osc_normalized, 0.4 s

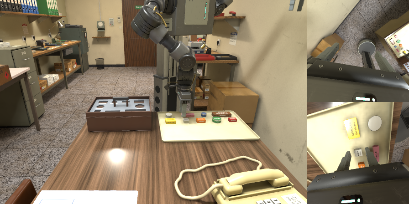R 401 -352 60, -1 0 -100, -83 56 1, 44. L 539 377 567, 0 0 -100, 0 -100 0, 110. Base. Camera 1045 -1031 489, -74 56 -37, 60 80 0

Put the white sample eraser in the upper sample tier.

[0.067, 0.080, -0.056, 0.000, 0.000, 0.000, 0.20, 0.000, 0.000, 0.000, 0.000, 0.000, 0.000, -1.00, 0.000, 0.000, 0.000]
